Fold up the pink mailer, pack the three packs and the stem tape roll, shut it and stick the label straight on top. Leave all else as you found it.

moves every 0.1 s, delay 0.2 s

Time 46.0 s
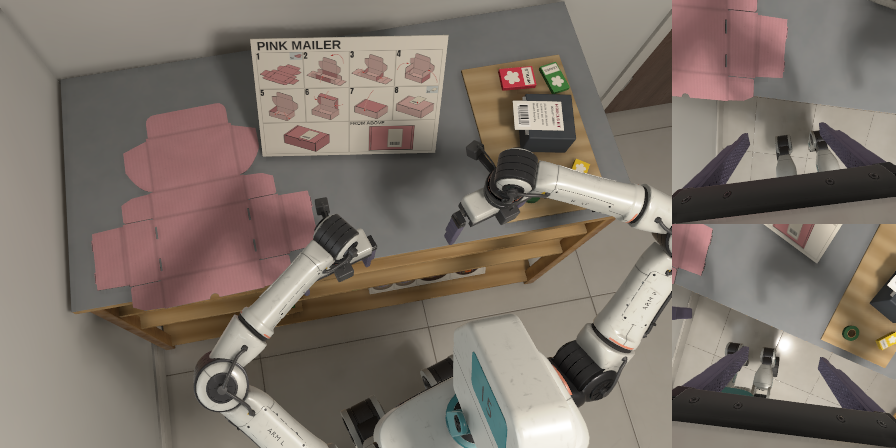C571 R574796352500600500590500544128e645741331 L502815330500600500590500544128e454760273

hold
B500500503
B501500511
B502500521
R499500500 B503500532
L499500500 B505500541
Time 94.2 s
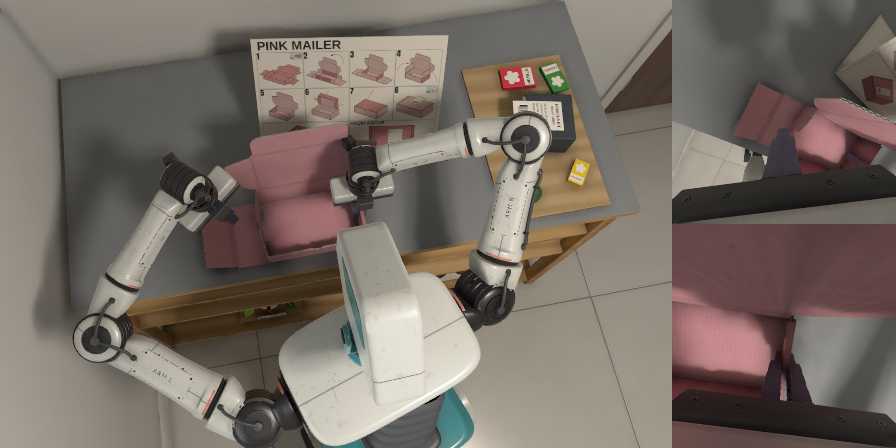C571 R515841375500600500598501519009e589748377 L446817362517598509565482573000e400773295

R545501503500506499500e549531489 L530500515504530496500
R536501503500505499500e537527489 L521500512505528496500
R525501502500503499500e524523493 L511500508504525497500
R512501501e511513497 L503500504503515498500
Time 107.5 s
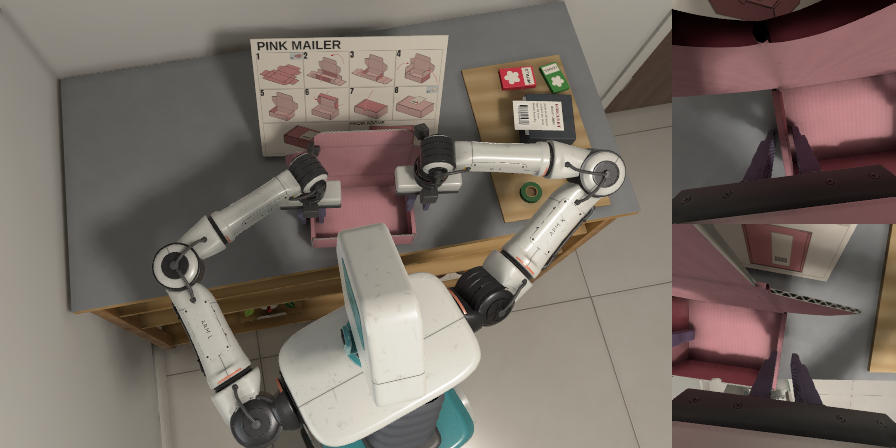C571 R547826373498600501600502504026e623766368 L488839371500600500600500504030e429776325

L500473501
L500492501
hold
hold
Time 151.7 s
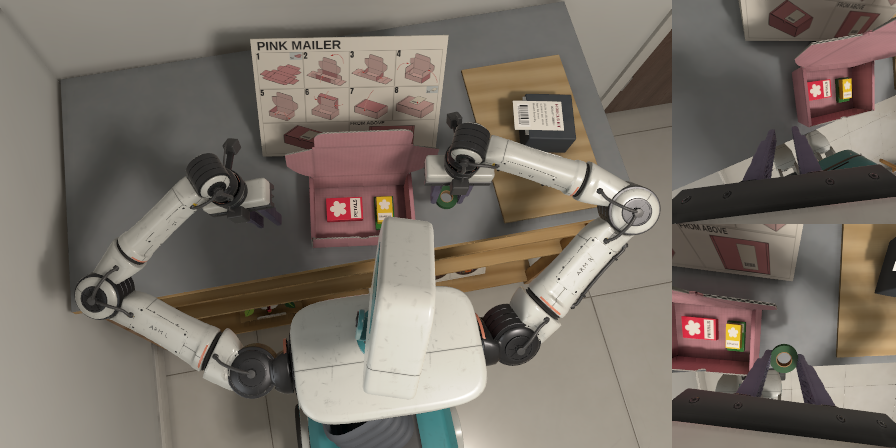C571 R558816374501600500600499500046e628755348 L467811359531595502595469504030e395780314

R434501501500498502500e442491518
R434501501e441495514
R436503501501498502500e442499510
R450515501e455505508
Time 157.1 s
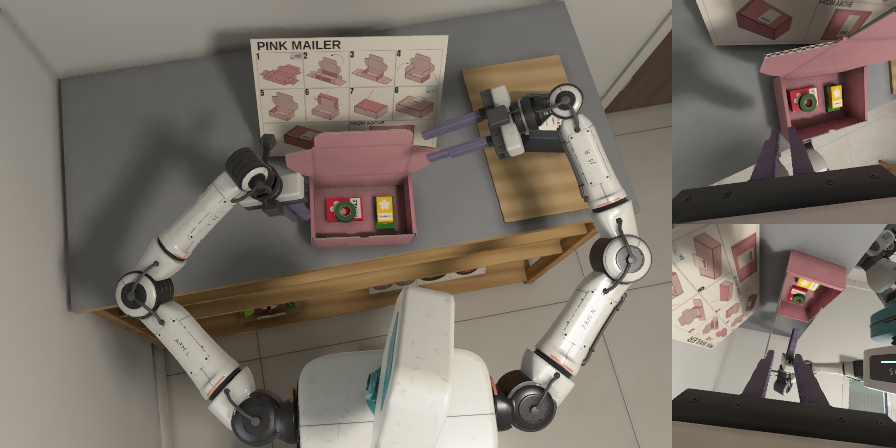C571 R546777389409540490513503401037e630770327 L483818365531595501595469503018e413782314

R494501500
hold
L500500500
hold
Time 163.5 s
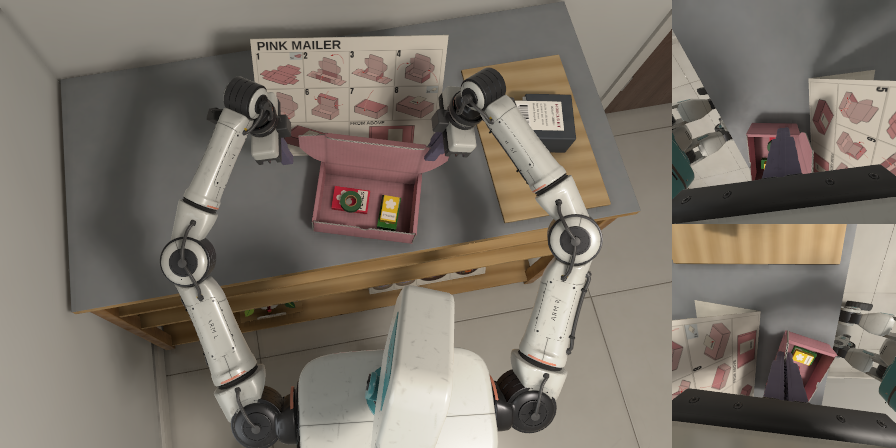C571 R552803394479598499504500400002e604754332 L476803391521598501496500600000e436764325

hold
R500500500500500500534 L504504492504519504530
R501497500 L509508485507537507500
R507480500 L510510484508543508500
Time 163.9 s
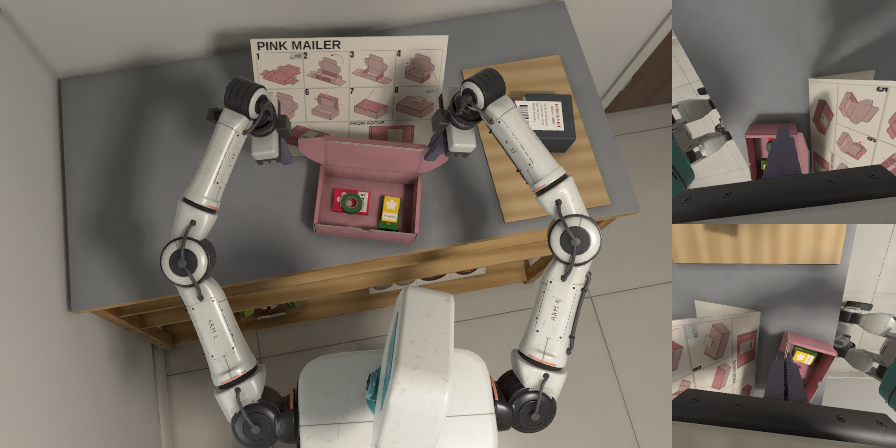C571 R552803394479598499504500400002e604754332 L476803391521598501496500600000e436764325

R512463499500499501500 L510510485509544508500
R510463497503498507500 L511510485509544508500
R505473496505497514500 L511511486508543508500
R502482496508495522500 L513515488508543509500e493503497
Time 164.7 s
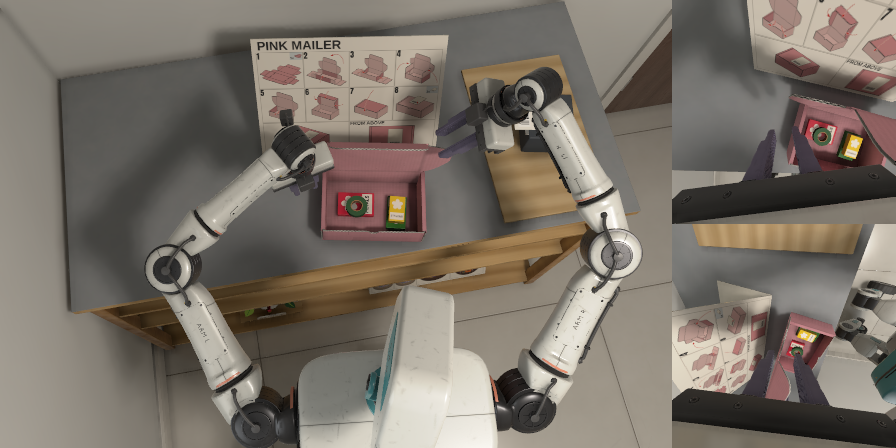C571 R555785391450586507510514402036e622755325 L486814379502599514595494529030e429767322

R497485491511493530500e537537483 L505531498501510502500
R498486491510493530500e530538485 L501532499
R499486492510493527500 L499534500499500500470
R500494498506496517500 L498537500
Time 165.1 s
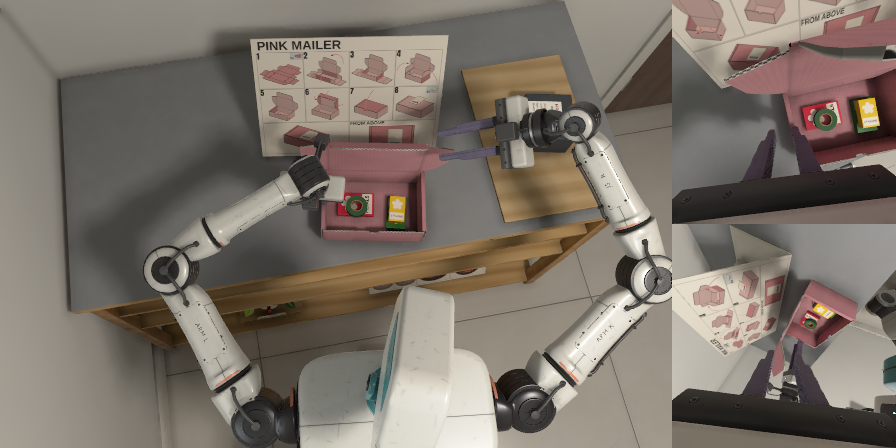C571 R554779388417555512509535407036e641769317 L491825377502598521599500489030e427773323

hold
R499504505498500496500 L499503504499500500510
R499503505
L498503504502499502525
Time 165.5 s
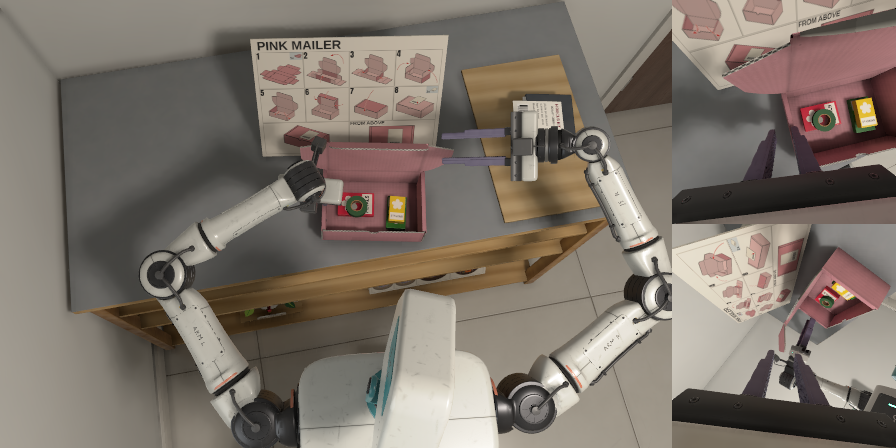C571 R554775384405530511504546412036e648779313 L491826377506597523599497488026e425774322

hold
hold
L499503499
L500502499
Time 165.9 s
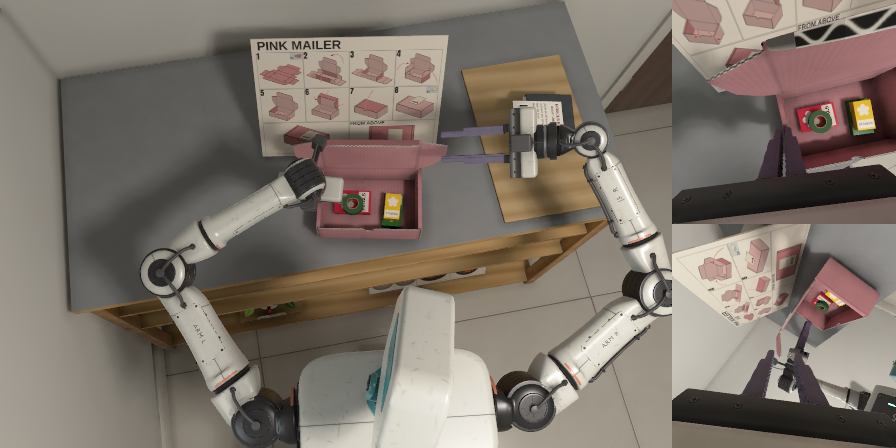C571 R554775385407534511506545411036e647777314 L491825378505597524599497488016e425774322

L500501499
L500500500
R500503503500502501500 L502499498498498501505
R499507509501507503500 L506496493497495501500
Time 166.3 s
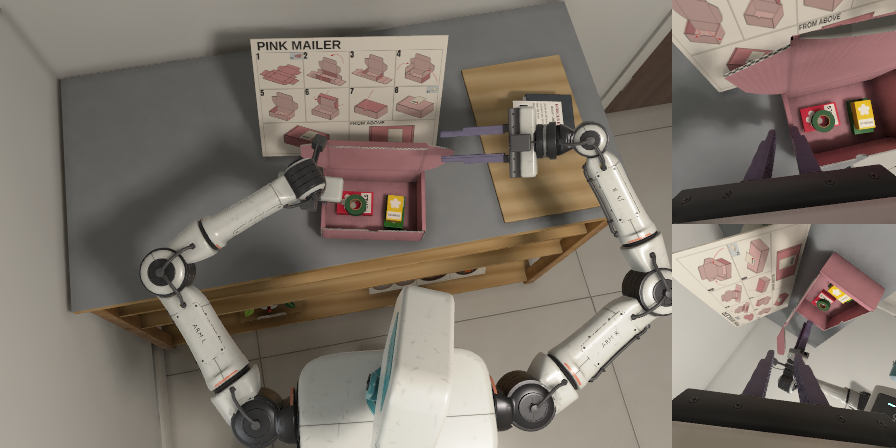C571 R554776386407534511506544411036e647777314 L491825378505597524599498488029e425774322

R495510511501508504500 L508496490497494501500
R485509508 L504500491498495502500
R475509506 L501509493499497501500
R469510506 L500518495
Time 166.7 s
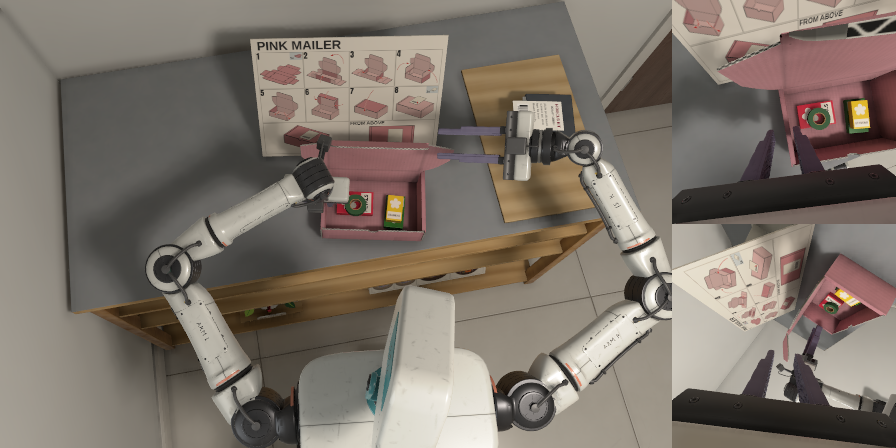C571 R553778389407531518497545411036e648779312 L493824376502598521600499494034e428772323

R469510506 L500522497500499500500
R472510506e489496511 L500520499
R479507504e491496509 L500515500
R490502502 L500507500
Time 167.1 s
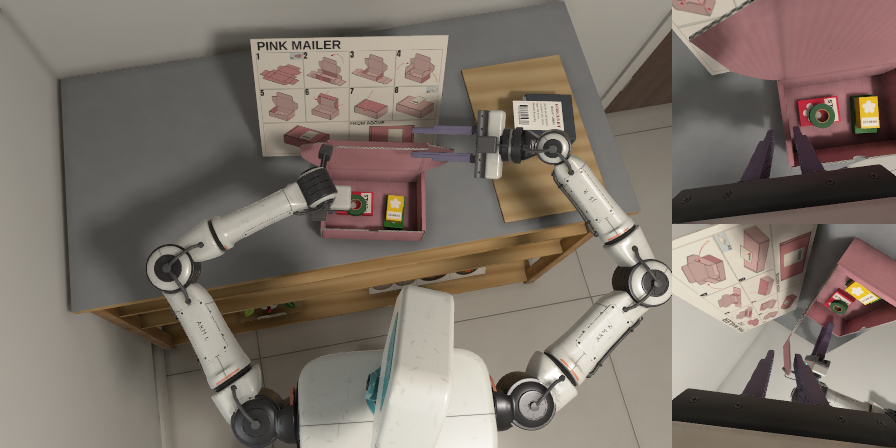C571 R539783392407530518497545411036e644780318 L493832373500598520600500497034e428774324

R498501500
hold
R500500500500500500464 L500500500500500500466
hold
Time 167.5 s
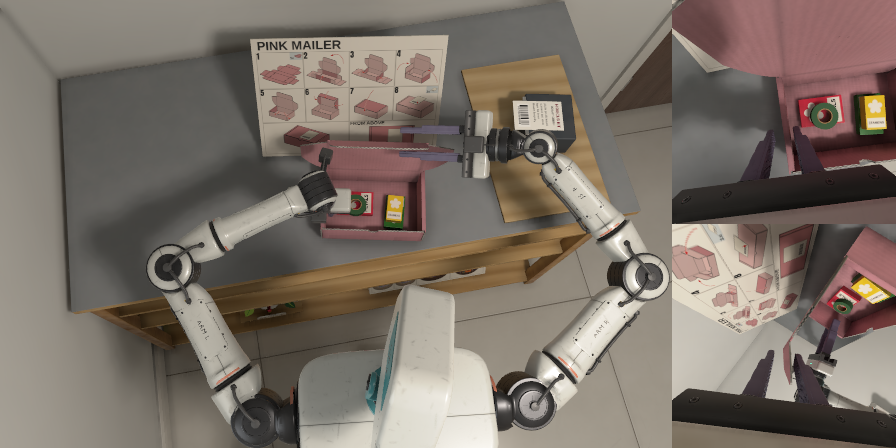C571 R535784392407530519497545411036e641779320 L493835373501598520600500497034e427776324

hold
hold
hold
hold
hold
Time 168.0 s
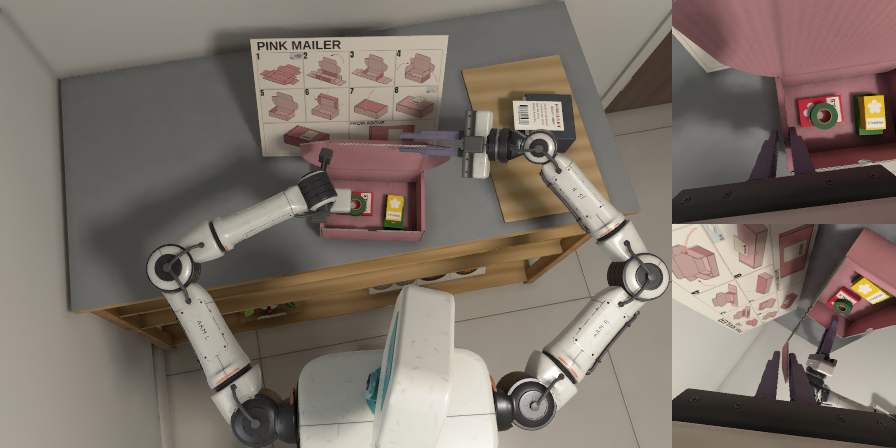C571 R535784392407530519497545411005e641779320 L493835373501598520600500497010e427776324

hold
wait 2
R500503498513500499500
R500505496525500499500
R501506496528500499500
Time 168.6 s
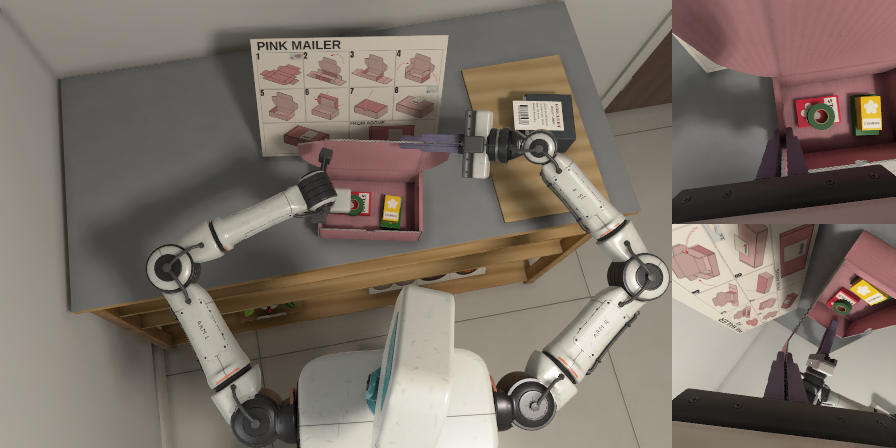C571 R535784392407530520497548412002e641779320 L493835373501598520600500497009e427776324

R500506497528500499500
R500507498528500499500
R500507500528500499500
R501507502527500499500
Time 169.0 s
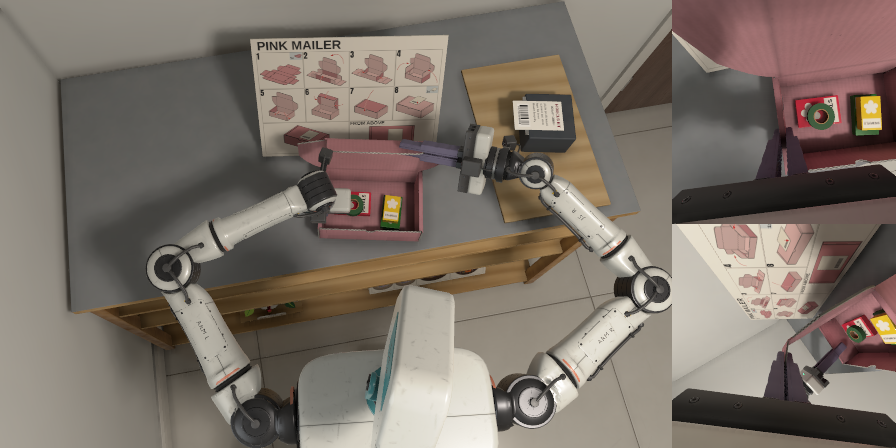C571 R535786391407520531498581441002e647785316 L493835373501598520600500497009e427776324

R501508502526500499500
R501508504526500499500e500524498
R500508505526500499500
R500508506525500499500
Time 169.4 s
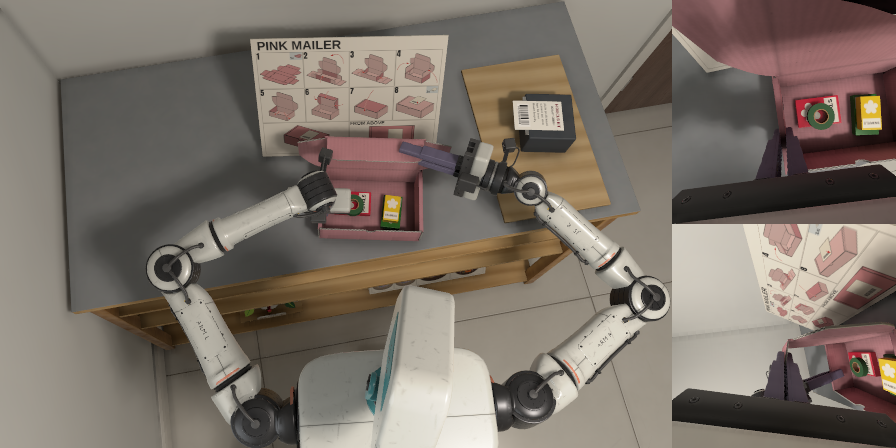C571 R535788391407507536499598479002e649796313 L493835373501598520600500497009e427776324

R500508507523500500500e490537501
R501506505514501500500e492527500
R501503503
hold
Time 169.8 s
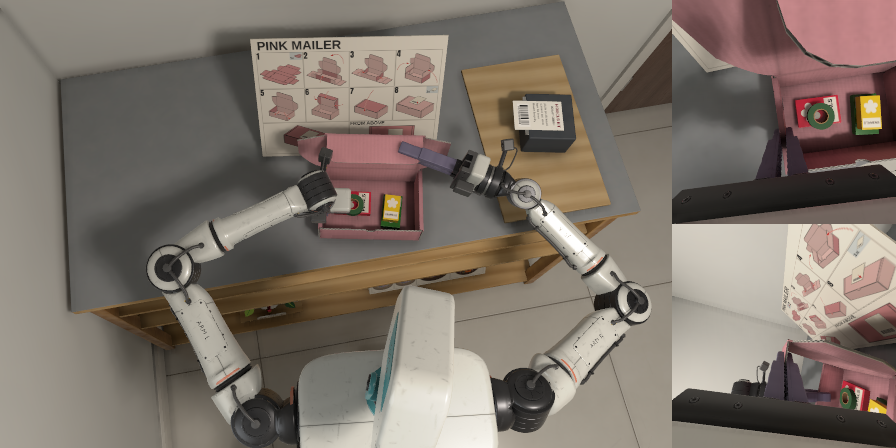C571 R535791393407495536500599514002e647809313 L493835373501598520600500497009e427776324

R501502502500501500500
R501502501498501500532
R501499499487500501500e503489500
R500496497474500501500
R500493495465500501500
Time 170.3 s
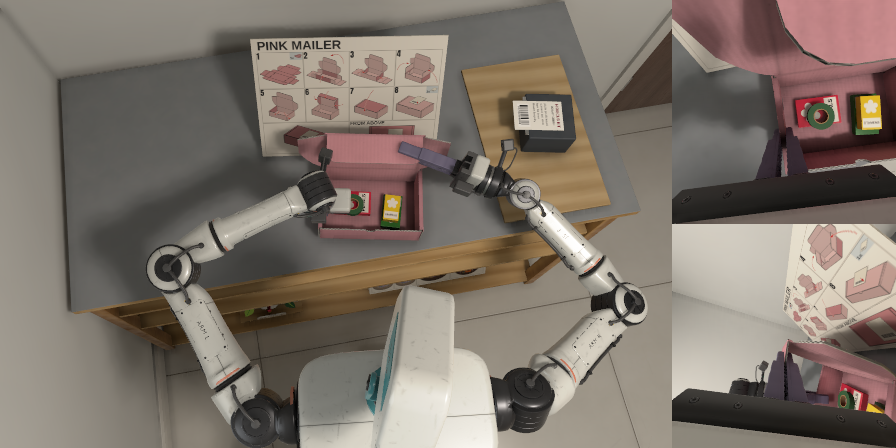C571 R535791393407495536500599516002e646811313 L493835373501598520600500497009e427776324

R501490495462500501500
R505490495463500501500
R511490495466500501500
R520489494472500501500
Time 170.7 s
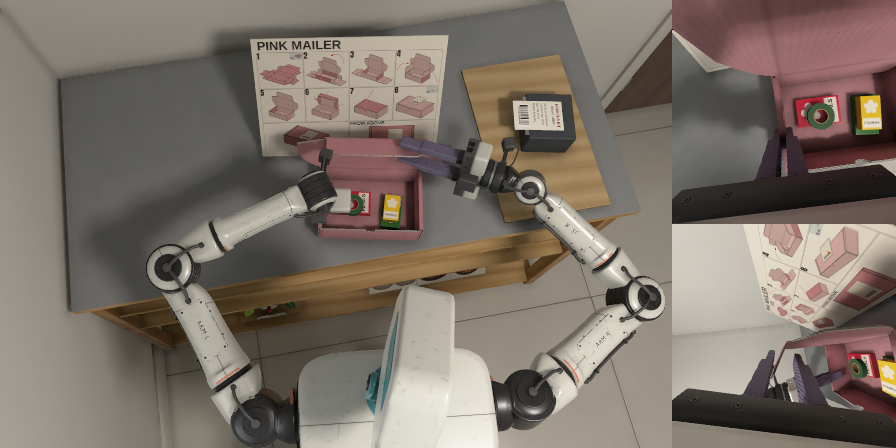C571 R535788391407511535499595468034e648797314 L493835373501598520600500497009e427776324

R528488494478500500500
R534488493486500500500
R535489492493500500500
R523493494
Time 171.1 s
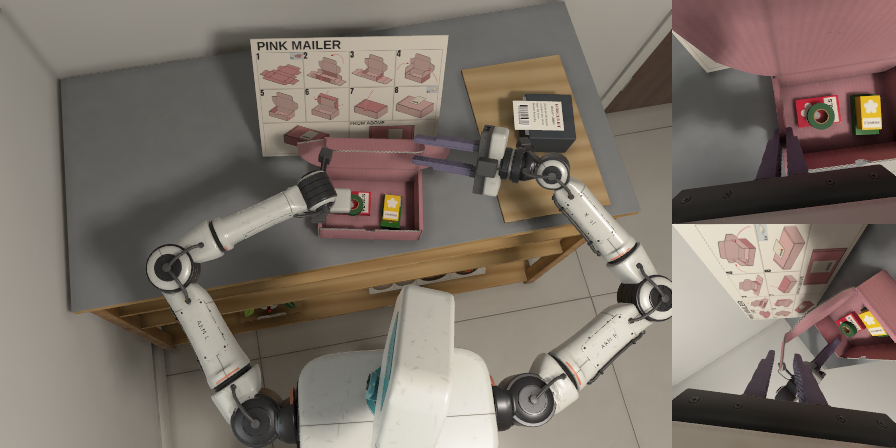C571 R543783388407523527498572430034e650788312 L493835373501598520600500497009e427776324

hold
hold
R499500501
L500500500500500500519
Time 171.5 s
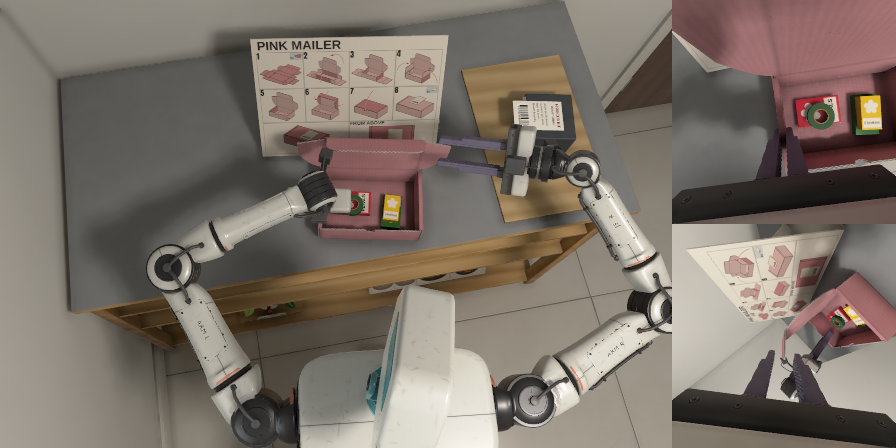C571 R553780386407525526498567426034e653787307 L493835373501598520600500497009e427776324

hold
hold
hold
hold
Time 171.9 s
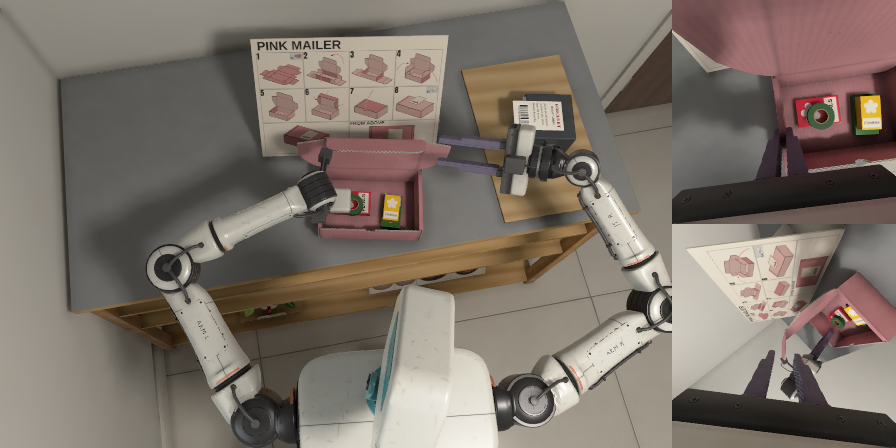C571 R553780386407525526498567426034e653787308 L493835373501598520600500497012e427776324

hold
L499498500
L499487499
L499474499500499500500
L500463499
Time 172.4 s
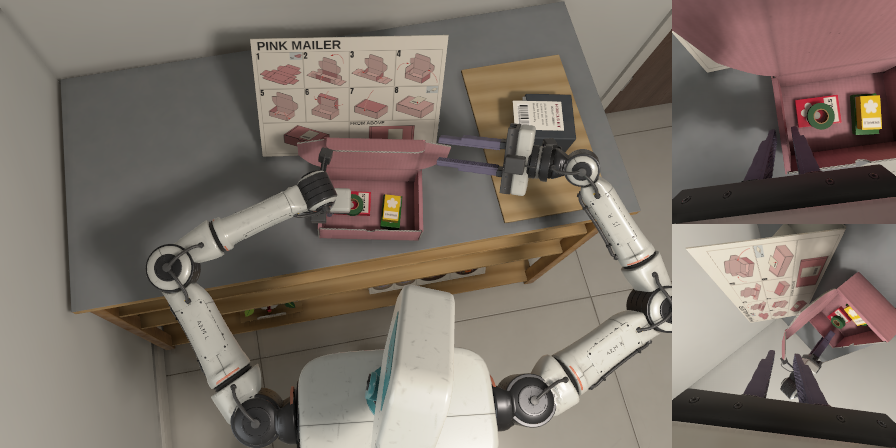C571 R553780386407525526498567426034e653787308 L493834373501598520600500497028e427776324

R500500500498501498500 L499458500499497500508
R503502504489505486500 L493463503496483497500
R507503508480510472500 L486472505493467493500
R509504509476513466500 L483476506491460491500
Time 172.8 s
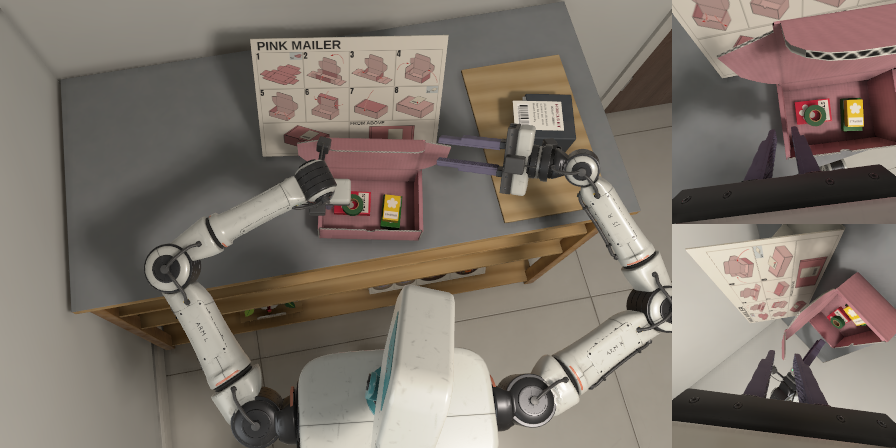C571 R553780386407526526498566425034e653787308 L493820373500598520600500500028e429769323

R511506509475514465500e453442529 L484476507491459492500e504488497
R513512511475515464500 L485476507491459492500e505486497
R513518511476514465500 L485475508492460492500e504490497
R509529511479512470500 L486475513492460492500e507492500
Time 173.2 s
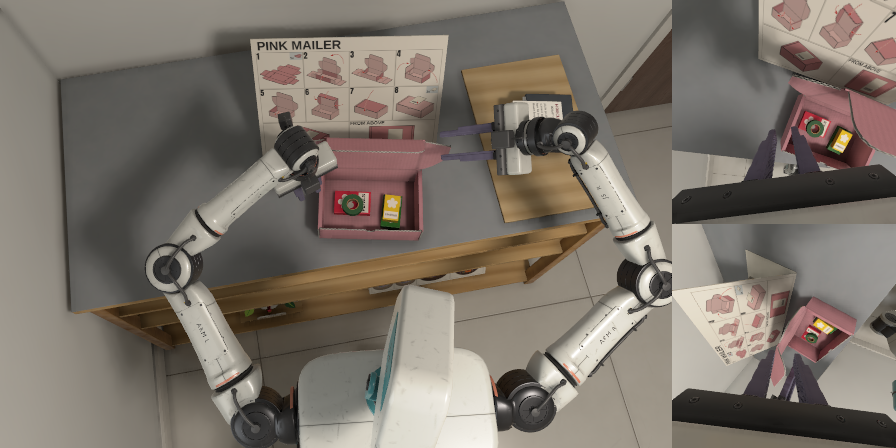C571 R557782390434572522508536407034e639766319 L486808375504600508584492553028e430764322

R506536510484509477500 L489476518492461492500e513491503
R502534506491505487500 L493480523493467493500
R497527502 L496484527495472495500
R496522501 L499487529496476496500
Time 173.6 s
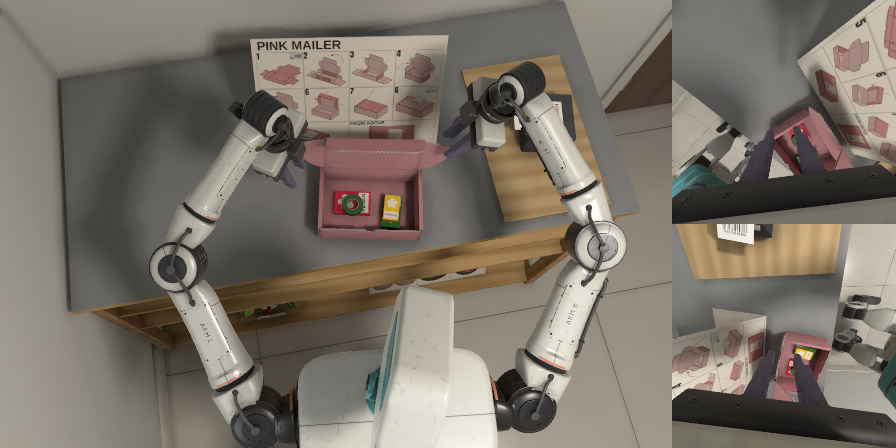C571 R560791394472596505500505400034e611755331 L481798380513599501543493590036e434760322

R497514500 L505500527497485498500
R499505500 L510516525
L511527516
R500500500500500500466 L508530506502501500464
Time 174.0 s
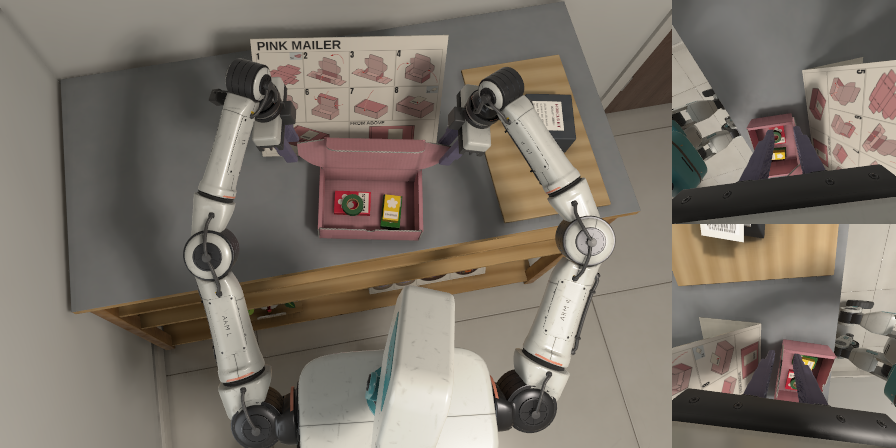C571 R560803395479598501497500400034e611758333 L480792393522598499502501600036e450758327

L504520501
L501507500500500500500
hold
L500500500500500500500
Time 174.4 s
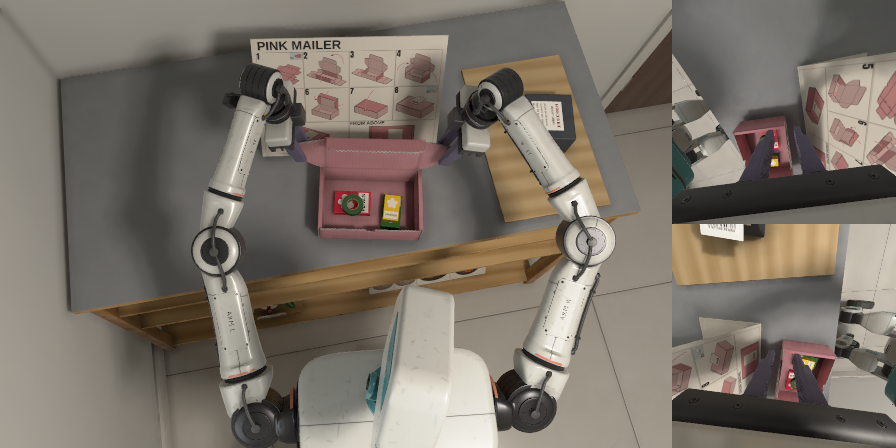C571 R559803395479598501497500400034e611759333 L483803397522598499502500600036e449763329

hold
hold
hold
R499500495500511500500 L501500496500488500500
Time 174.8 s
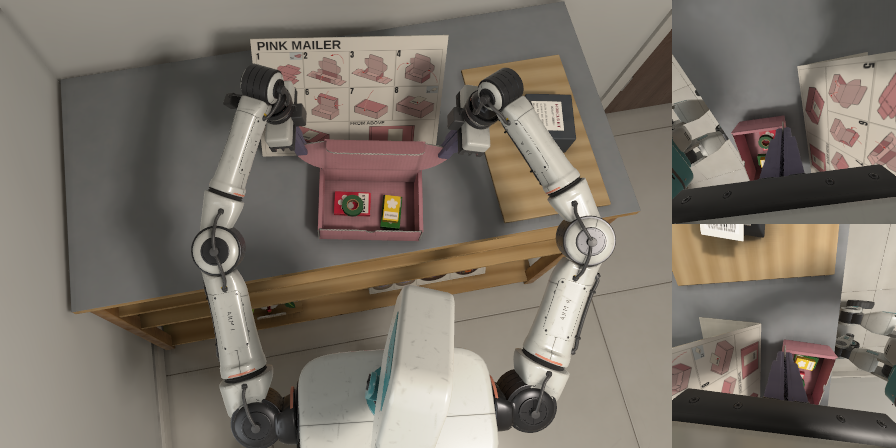C571 R560803395479598501497500400002e611758333 L484803397522598499502500600002e450763329

R498500491500524500500 L501500491500476500500
R496500487500532500500 L503500487500469500500
R495500486500536500500 L505500485500464500500
R492500486500538500500 L508500485500461500500
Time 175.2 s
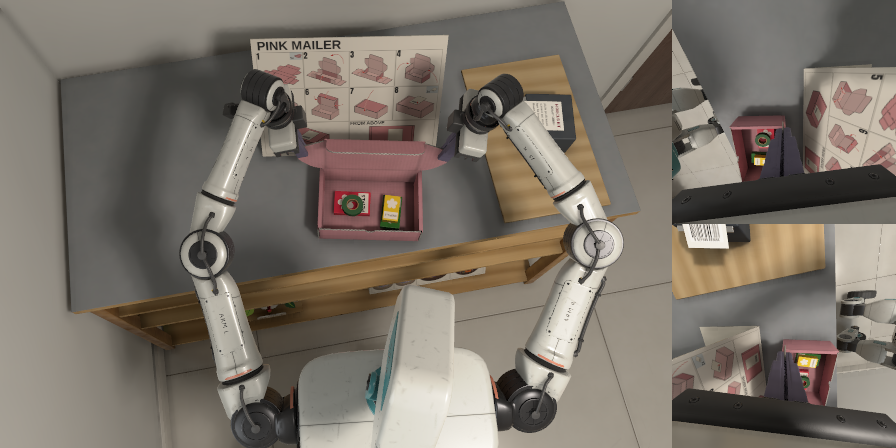C571 R559803393479598505479501402002e615757330 L484803395521598504484500599002e443763327

R490499487499539500500e498483490 L510500487499461500500
R488499489499539499500e490481492 L511500489499461500500e497487492
R487500491499538499500e486482495 L512500490500462500500e503485493
R486500492500538500500e482483496 L513500491501462500500
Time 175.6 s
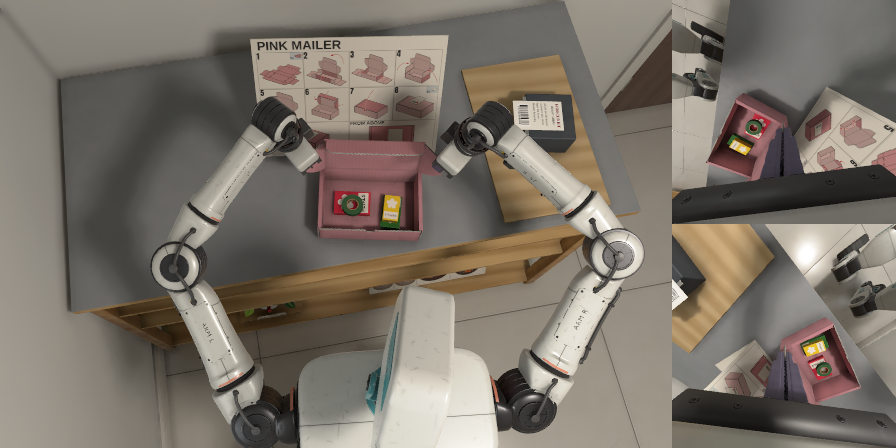C571 R556803387485598516430501429002e619752325 L487803389516598515433500574002e433761322

R485501493501538500500e479483496 L514500493502462499500
R485501494503536500500 L514501494504464499500
R487503493506531501500 L512503494507469498500
R493507489513520501500 L507507490514481498500
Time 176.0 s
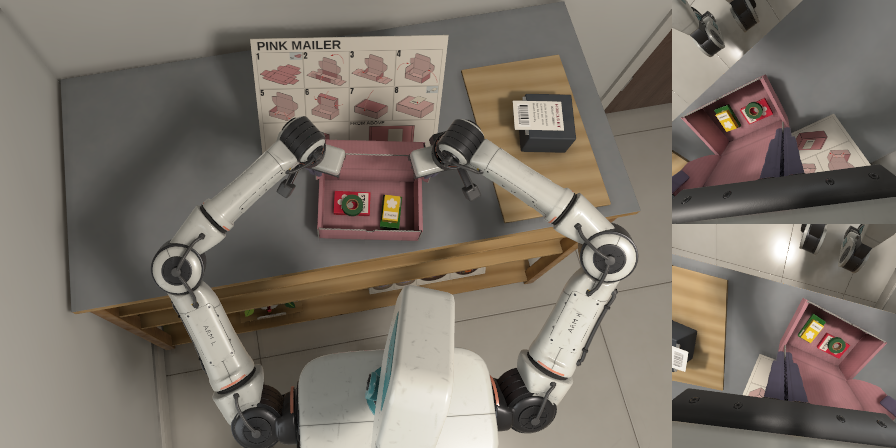C571 R550803384496597523402501480002e612744322 L493803385506597522403500525002e435755320

R497510485520508500500 L502511486521492499500
R500514483524502499500 L499514483524497499500
R501517484525501499500 L499517483525499500500
R502520485524500499500 L498520484525500501500
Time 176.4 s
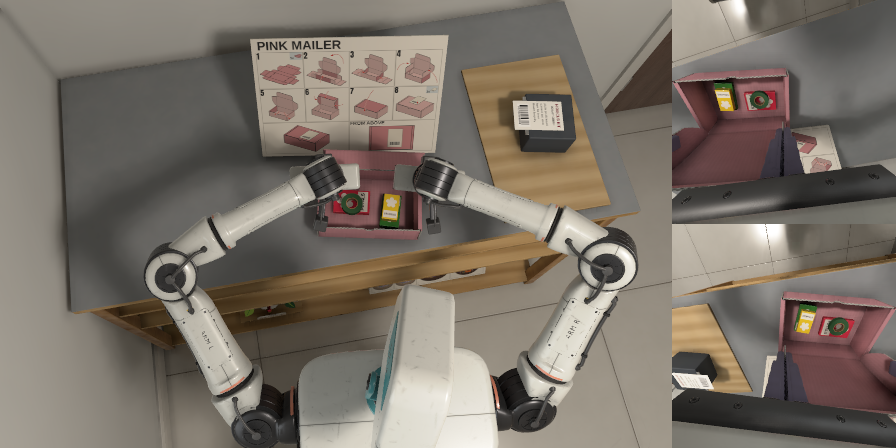C571 R546806379503590543401498510002e611737316 L496806380499590543400502494002e431751315

R501519486521500498500e487495500 L498519487522501501516
R501512491513500499500e491502507 L499511492513501500500
R500505498 L500504498
hold
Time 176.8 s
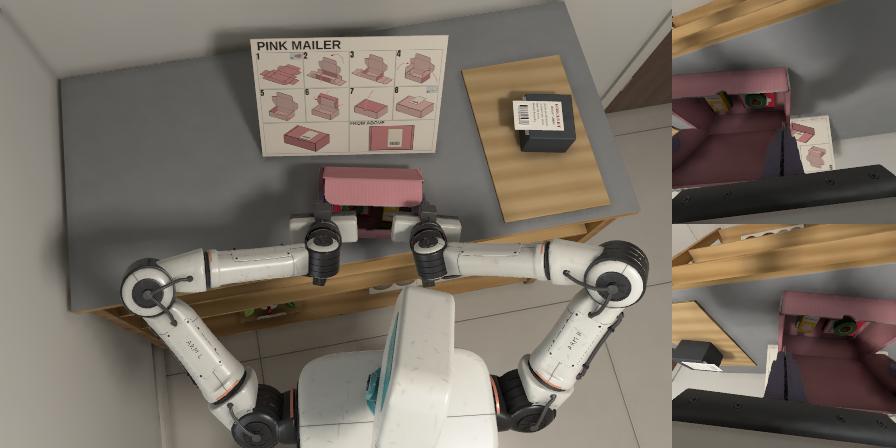C571 R546814373504568573400497508002e609732311 L496814374501568574400504497002e423752310

hold
R500500500
L500502498499500500500
L500511489493500500500
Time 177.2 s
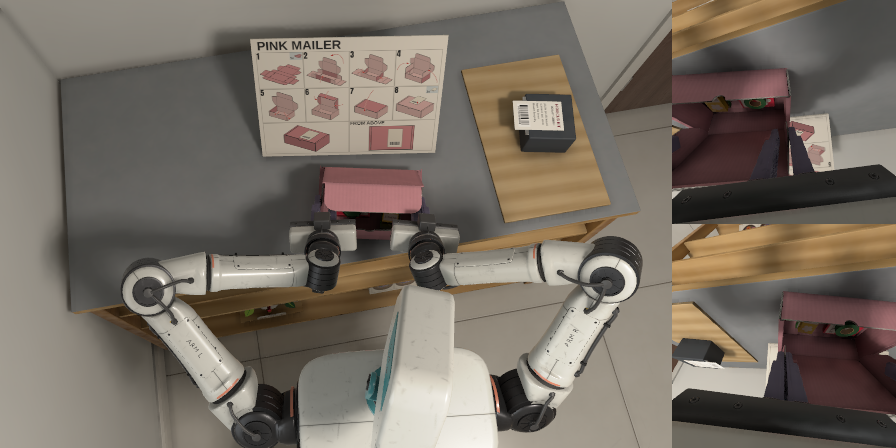C571 R546815372504566575400497508002e608732312 L496815373501565576400505497018e423752310

L497519480488500500500e499500498
L484514484491500501500
L472502492496502501500
L477487497494513505500e471502470
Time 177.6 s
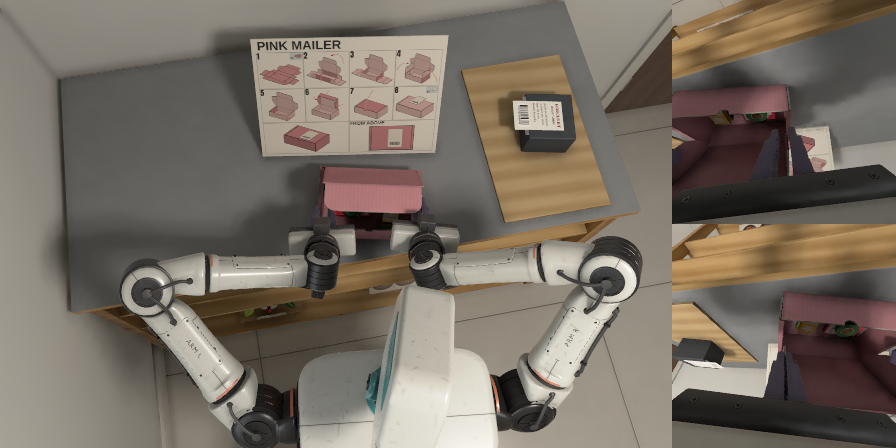C571 R547815372504566575400497508002e608732312 L494820368500573568400504496018e423753310

L488475499491525510500e479497471
L496467499489531512500
L499466498488533513500
L500465498488535514500e504504508
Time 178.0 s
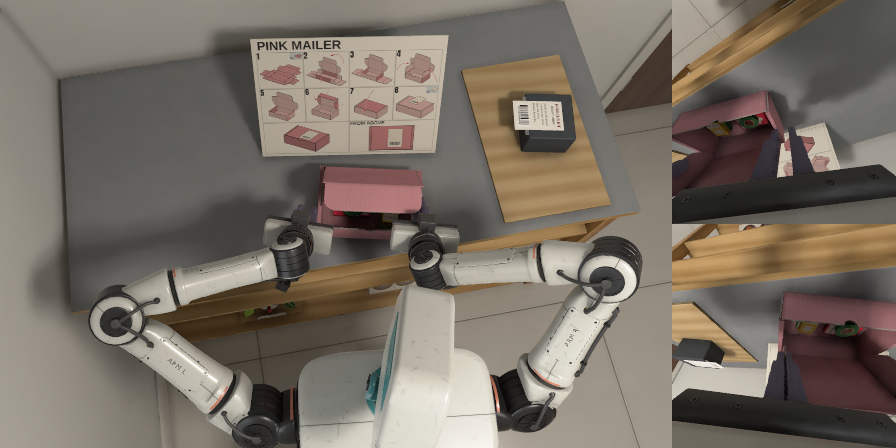C571 R547815372504566575400497508002e608732312 L486813366509580559403495522018e411754299

L500463498486539515500e514503521
L503463498485541516540
L518471503487538515540
L532483508489533513540
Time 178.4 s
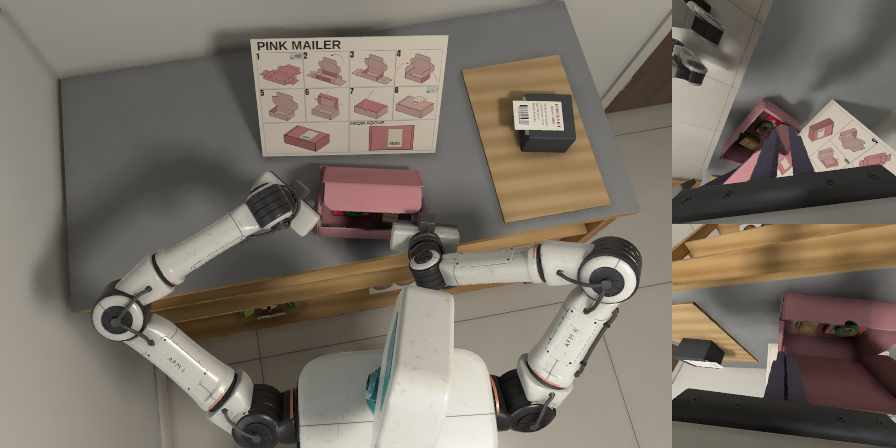C571 R546815372504566575400497508002e608732312 L486796365517593534432487572018e413755301

L543492513490529512540
L548498515491527511529
L547503513492524510500
L540508511494520509500
